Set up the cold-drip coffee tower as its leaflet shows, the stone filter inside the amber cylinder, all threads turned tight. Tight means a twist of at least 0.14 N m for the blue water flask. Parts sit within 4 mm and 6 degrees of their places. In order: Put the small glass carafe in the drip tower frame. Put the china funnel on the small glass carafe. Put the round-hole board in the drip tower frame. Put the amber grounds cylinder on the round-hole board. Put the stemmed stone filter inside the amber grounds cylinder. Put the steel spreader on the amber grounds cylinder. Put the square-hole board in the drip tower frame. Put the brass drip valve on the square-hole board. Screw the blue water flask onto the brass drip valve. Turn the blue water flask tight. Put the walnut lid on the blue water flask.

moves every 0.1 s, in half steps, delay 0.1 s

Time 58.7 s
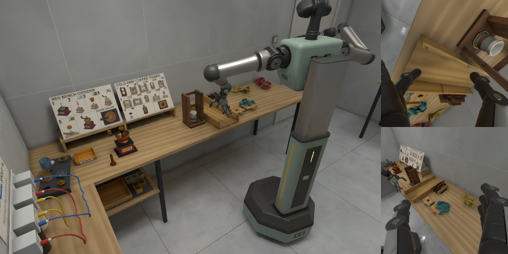C531 R713608737409534522521494598126t500425645i523574647m500574647r477574647e801618658 L548708655481590540413465536091t500558646i523397629m500449647r477398629e529607565

L579500552527474487500t500493499m500511500e509558527
L583498554527472487500t500492500m500512500e514568528
L582496556525472487500t500491500m500510500e520578530
L583500554522472485500t500491500m500505500
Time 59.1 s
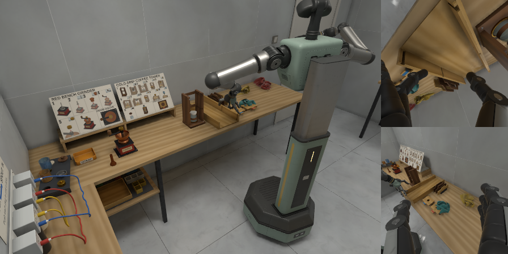C531 R713608737409534522521494598126t500425645i523574647m500574647r477574647e801618658 L566708667480583552405470511070t500550645i523397629m500463647r477397629e531620570

L582504556523470487500t500491500m500503500
L575510553523470487500t500491500m500502500
L569516550519472488500t500491500e534566564
L563522548517472490500t500498500m500505499r500501501e532554593
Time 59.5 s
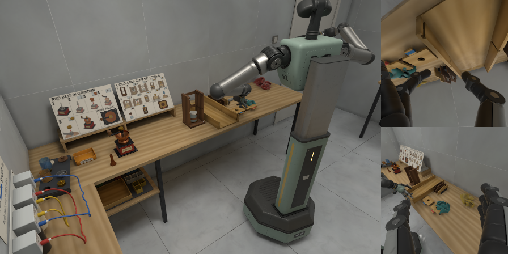C531 R713608737409534522521494598126t500425645i523574647m500574647r477574647e801618658 L583710679476576560403481485056t500540645i523397629m500467647r477397629e539640578

L559530553517472490500m500501500r500499500
L559540555517470490500t500498500e559554615
L555544555515470492500m500501500r500501500e572552608
L551548550513472492500t500493499i500502502m500508498r500503502
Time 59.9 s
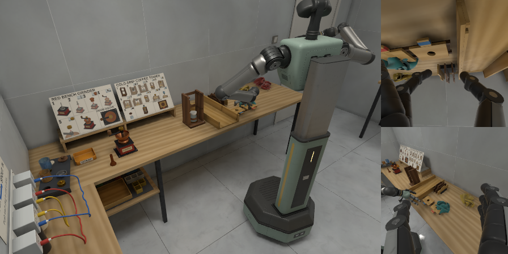C531 R713608737409534522521494598126t500425645i523574647m500574647r477574647e801618658 L596717691469571563407492463052t500538645i523397629m500469647r477397629e549652599

L542550545511474493500t500497500i500501500m500499500r500499499
L531544538509478495500t500498500r500496496
L524538527505484495500i500499499r500496496
L514526518504490498500i500496496r500496496
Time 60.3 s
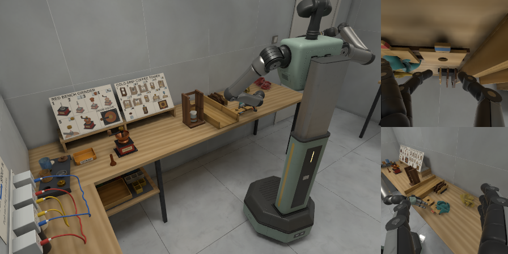C531 R713608737409534522521494598126t500425645i523574647m500574647r477574647e801618658 L604728701461568561415499447048t500534645i523401632m500469647r477401632e565661614

L505512507502496498500i500496496
Li500496496r500496496
hold
L499498496
